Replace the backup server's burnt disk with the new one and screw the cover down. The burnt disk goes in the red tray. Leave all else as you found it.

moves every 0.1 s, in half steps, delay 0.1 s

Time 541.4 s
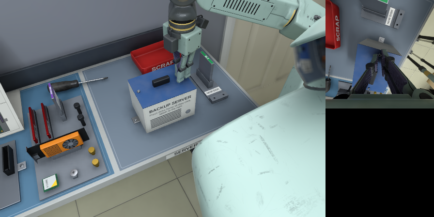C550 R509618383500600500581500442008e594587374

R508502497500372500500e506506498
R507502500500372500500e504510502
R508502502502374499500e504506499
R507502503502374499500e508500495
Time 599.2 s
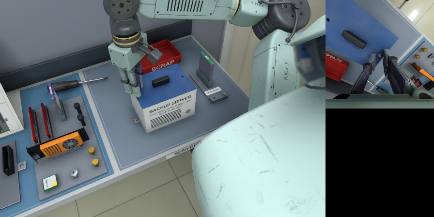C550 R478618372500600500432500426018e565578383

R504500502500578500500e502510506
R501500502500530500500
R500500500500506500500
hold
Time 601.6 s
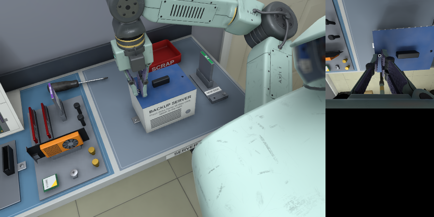C550 R480618369500600500583500556007e563588388

R505500504499374498500e506498498
R503500505500372500500e496518508
R502500506500380500500e485538517
R501500504500420500500
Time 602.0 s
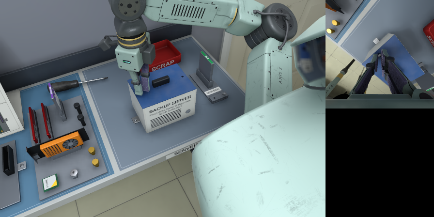C550 R481618370500600500509500600007e562591389

R500500500500470500500
hold
R500500500
R500498500
R500488500500506500500e510472489
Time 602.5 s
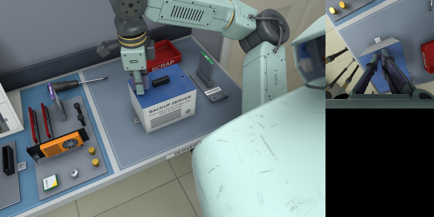C550 R481618370500600500496500600007e561593390

R502474499500510500500e517448479
R513458501500518500500e522448476
R525454505500526500500e526462478
R558464515500534500500e556480475
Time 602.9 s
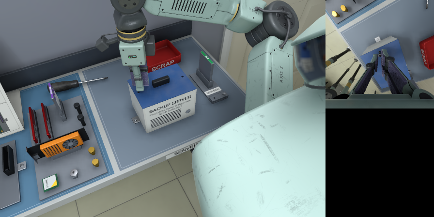C550 R483610371500600500508500600007e565584386

R586480522500538500500e587498472
R611492527500542500500e607512463
R618498530499544498500e610518456
R621500531499546498500e615510439
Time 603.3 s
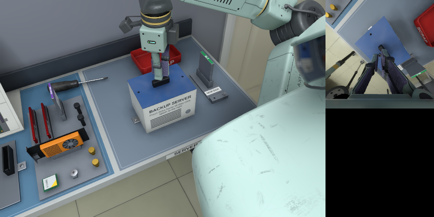C550 R500608375499600501532500595007e585586379

R618500530499544498500e612492419
R623504531499546498500e608500413
R618514530499548498500e595500409
R593546525499550498500e580502411
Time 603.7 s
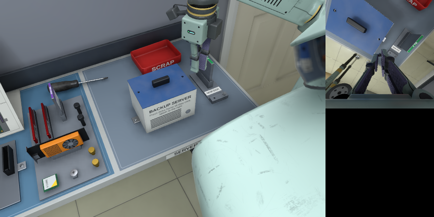C550 R525608381499600500561501579007e607586361

R564580518501552497500e563510428
R534600509502548499500e542526455
R511600502500540500500e527530480
R500584500500530500500e516524492
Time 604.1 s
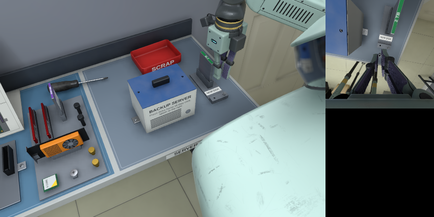C550 R537627384500600500586500551007e617590351

R499564498500520500500e511518495
R499546498501510502500
R499532498
R498516501
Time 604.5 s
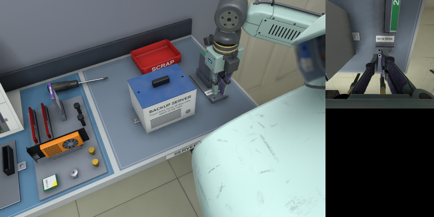C550 R537637384500600500590500543007e619594351

R500506500
R500500500
hold
hold
R500502500
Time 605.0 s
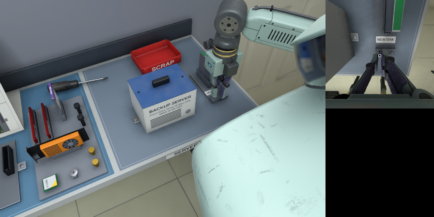C550 R537638384499600500590501543007e619594351

R498506501501502497500
R498512501
R498512501
R500510500
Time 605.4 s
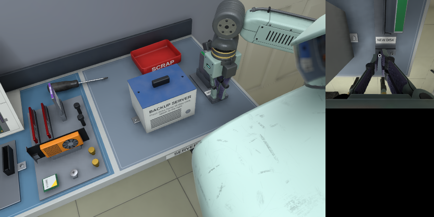C550 R536640384501600500591499542007e619595351

R500508500
R500508500
R500506500
R500506500
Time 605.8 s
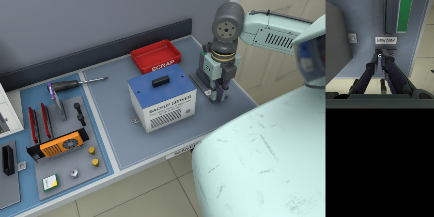C550 R536642384501600500591499542007e619596352

R500508500e502500496
R500508500e502498496
hold
hold
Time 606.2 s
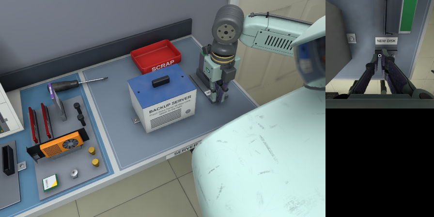C550 R536643384501600500591499542007e619595351

hold
R500500500500500500510
hold
hold
hold
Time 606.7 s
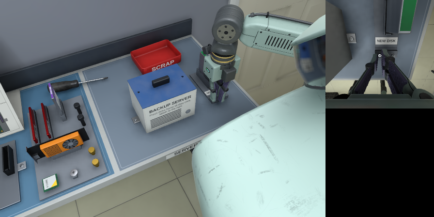C550 R536643384501600500591499542015e619595351

R500498500
R500482500
R500464500
R500442500500510500500e493468493
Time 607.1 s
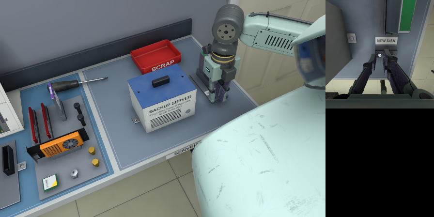C550 R536641384501600500591499542018e619594351

R500428500500522500516e490452488
R500406500500546500500e485430477
R494394499500566500500e478434485
R473394496500586500500e465460520
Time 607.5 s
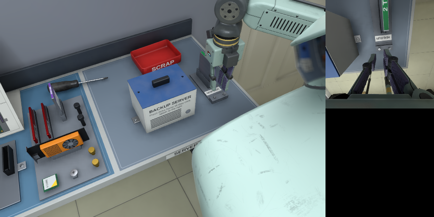C550 R536624384500600500598499520026e616582348

R450410492500596500500e450480555
R416442488498596501500e435480572
R395474483498588501500e423466565
R381494480500584500500e412462563
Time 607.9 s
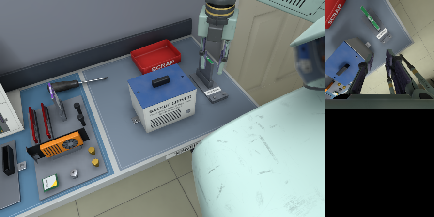C550 R524608382500600500591500458034e603577359

R383500481500580500500e406480569
R391506483500572500500e409498569
R407514487498562501500e420506557
R435528488501544502500e445516543
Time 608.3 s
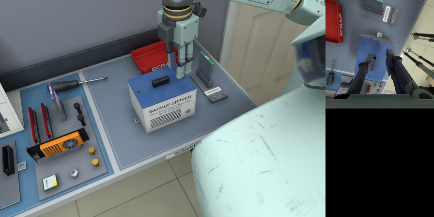C550 R501609379501600500556499417034e585574372

R467538493501524502500
R489540498
R498530501
R500518500
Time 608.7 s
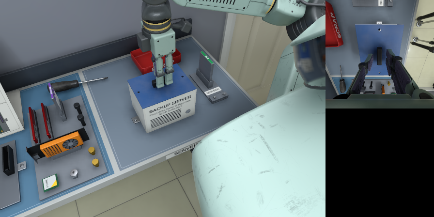C550 R495616377500600500542500409034e582577376

hold
hold
hold
R500500500500500500466
hold
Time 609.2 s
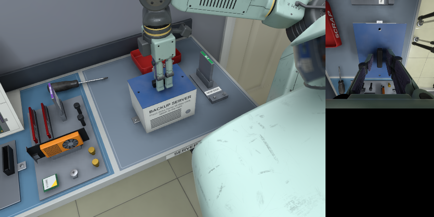C550 R495617377500600500542500409033e582578376

hold
hold
hold
hold
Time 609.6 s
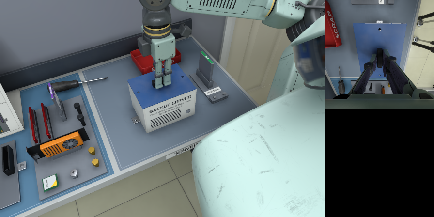C550 R495617377500600500542500409014e582578376

hold
hold
R500494500
R500484500
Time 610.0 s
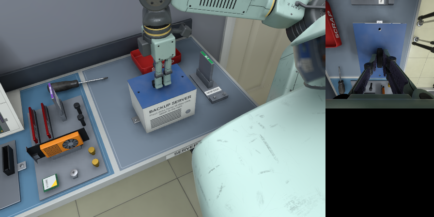C550 R495616377500600500542500409014e582578376

R499472498500502500500
R496462493500508500500
R485460477500526500500e479480497
R468472452500556500500e462490511
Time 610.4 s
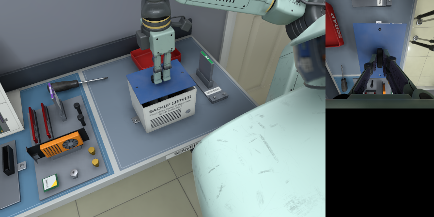C550 R493609374500600500531500405013e580575375

R455486431500580500500e456472502
R446494418500596500500e450462497
R445498412500602500500e440470503
R442500409498606501500e424492519
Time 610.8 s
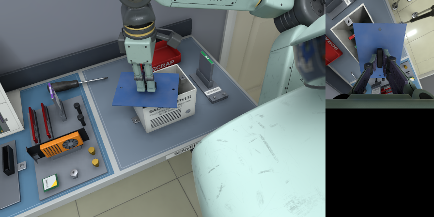C550 R482608358500600500465501406013e569569376

R442502409498606501500e414506525
R442508409498606501500e405512527
R450524420500592500500e407526530
R469562449498562501500e425560542
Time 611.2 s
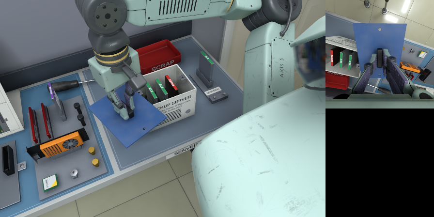C550 R472610342500600500417500444013e551570381

R485600474498534501500e456574543
R497612492
R502604499
R503580501
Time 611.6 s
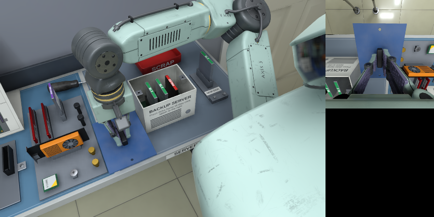C550 R470633339500600500409500458013e545583388

R503562501
R503544501
R501530502
R501522502
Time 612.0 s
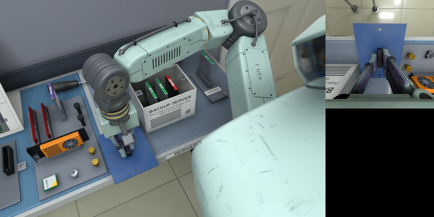C550 R471642339500600500410500457013e545588390

R500514500
hold
hold
R500500500
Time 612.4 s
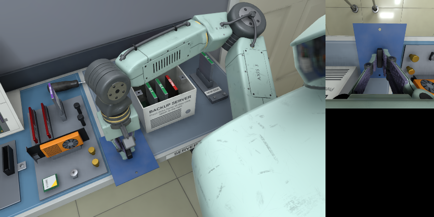C550 R471644339500600500410500457013e545589390

hold
R500500500500500500520
hold
hold
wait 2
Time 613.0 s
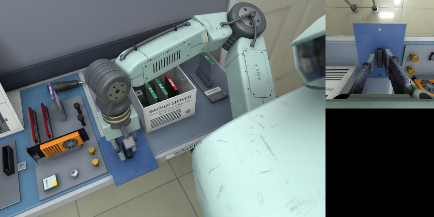C550 R471644339500600500410500457031e545589390

hold
R500494500
R500478500
R500458500
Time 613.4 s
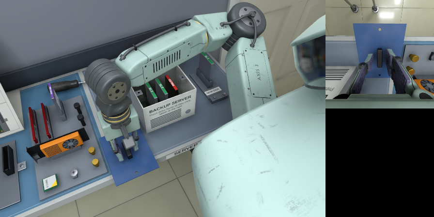C550 R471643339500600500410500457034e545588390

R500434500
R501414502500502500484e503460483
R503394505e506454480
R512392518e514462481
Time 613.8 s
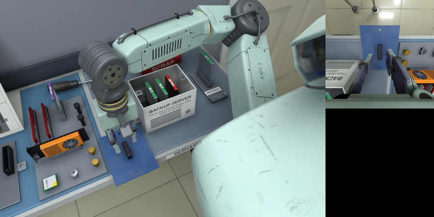C550 R471628339499600500409499458030e546581387

R530408550
R549440578
R560472599
R565490606e594522493
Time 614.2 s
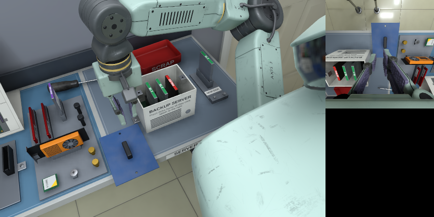C550 R478612350499600500409499458018e558583387

R561500601e592510483
R557502590e583496474
R544502571e563492475
R535502556e544498483
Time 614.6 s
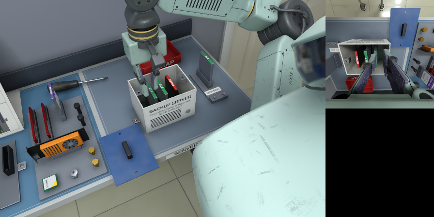C550 R490611370499600499409499458018e574583383

R525500541e526506492
R518502527
R508500512
R502500503
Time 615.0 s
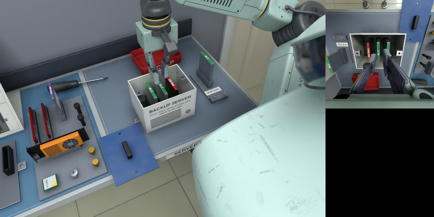C550 R495611377499600499409499458018e578585382

hold
hold
R514506507e520490487
R529516515502498499500e538486475
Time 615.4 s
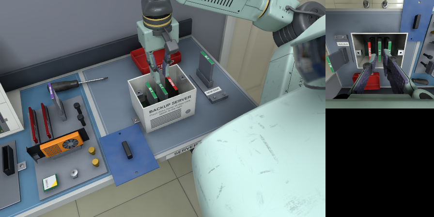C550 R495612378500600500409500458018e579584381

R538532518e545502478
R533546514
R521552510
R507550503
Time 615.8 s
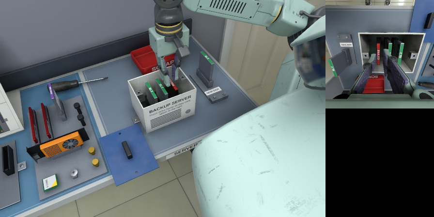C550 R502620381500600500410500457018e588587378

R500542500
R500530500
R500516500
R500506500
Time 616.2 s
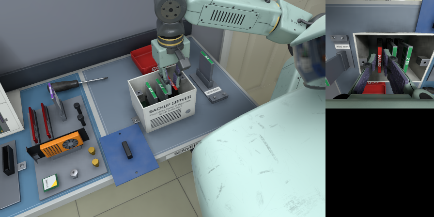C550 R502627381500600500410500457018e589591379

hold
hold
R500500500500500500482
hold
hold
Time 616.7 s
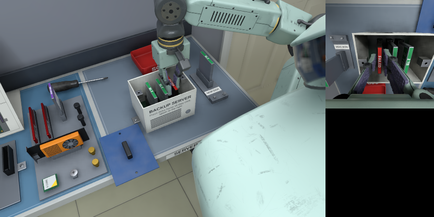C550 R502627381500600500410500457011e588591379

hold
hold
hold
hold
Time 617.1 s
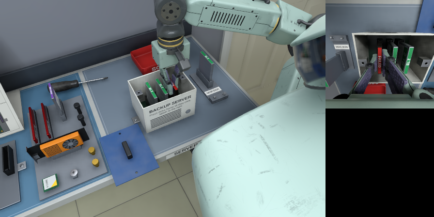C550 R502627381500600500410500457009e588591379

hold
R500496500
R500486500
R500472500
R500454500e493472493
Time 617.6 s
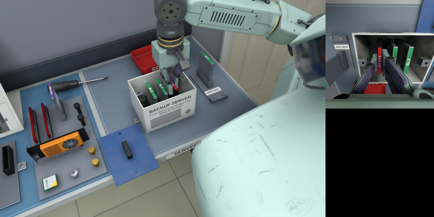C550 R502624381500600500410500457009e588590379

R500442500
R500414500
R500396500
R498380508e468440485
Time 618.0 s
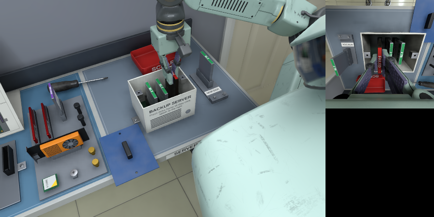C550 R502608381500600500410500457009e585582377

R497386521501500497500e463436484
R490422562503500491500e456438484
R483468602506498487500e447450492
R480502630508498483500e441466501
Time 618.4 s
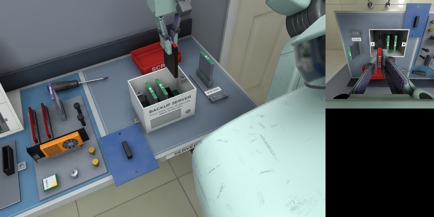C550 R500592392505600501410505457009e576570374

R481516635511496483500e434478510
R483532631514496481500e433494518
R486550624515498478500e433510525
R489566615515498476500e438522529
